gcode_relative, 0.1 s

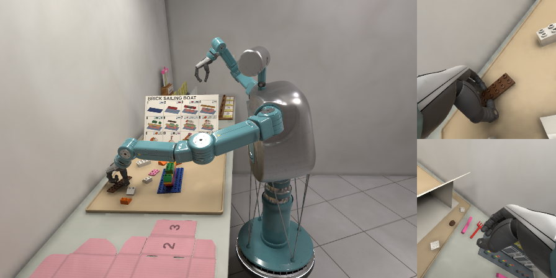R 427 -349 324, -1 0 -100, 99 -14 -1, 16, tips 15 31 124, 21 63 125, 4 62 125. L 735 335 12, 0 -1 -100, -96 28 0, 16, tips 18 -24 107, 18 -65 108, 6 -44 67. Base. Camera 241 1240 617, 10 -91 -40, -100 -9 -5

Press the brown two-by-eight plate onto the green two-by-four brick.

T2 G91 G1 X-10.0 Y-2.1 Z10.5 A0.0 B0.0 C1.1 S1.3
T2 M100 (middle) 0.0 0.0 -1.6
